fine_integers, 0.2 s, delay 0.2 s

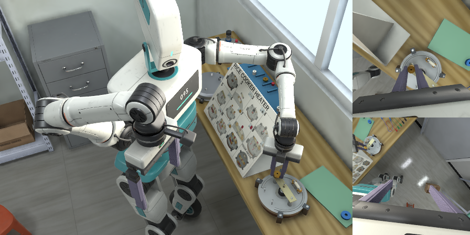R 326 -389 550, 0 0 -100, 0 -100 0, 128. L 484 102 96, 0 0 -100, 98 18 0, 24. Base. Camera 673 -769 1299, -41 56 -72, 84 54 -6
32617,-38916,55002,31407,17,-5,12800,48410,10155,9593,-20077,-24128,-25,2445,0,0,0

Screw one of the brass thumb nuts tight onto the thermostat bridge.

32606,-38963,54981,31409,15,-7,12800,48424,10048,9587,-28647,-12846,-40,1853,-2,-6,-1
